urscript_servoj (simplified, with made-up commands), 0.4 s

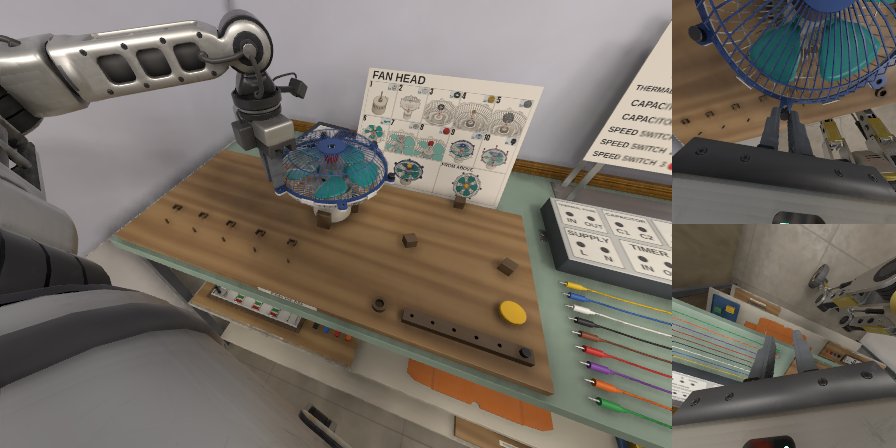R joints 84 107 -55 139 -66 107 -13, 209 -366 262, 1 -1 -100, -76 65 -1, 25. L joints 106 77 -100 115 -84 94 19, 375 345 191, 0 -1 -100, -32 -95 1, 13. Torso joints 423. Base. Head 32 47. Camera 107 42 476, 58 36 -73, 53 -85 0
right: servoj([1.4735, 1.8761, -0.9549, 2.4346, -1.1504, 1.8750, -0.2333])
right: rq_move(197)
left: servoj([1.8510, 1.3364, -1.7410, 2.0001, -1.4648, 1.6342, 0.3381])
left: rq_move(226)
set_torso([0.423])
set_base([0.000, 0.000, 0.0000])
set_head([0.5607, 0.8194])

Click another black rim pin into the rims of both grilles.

left: servoj([1.8334, 1.3299, -1.7477, 1.9978, -1.4773, 1.6134, 0.3408])
left: rq_move(255)
set_base([0.000, 0.000, -0.0003])
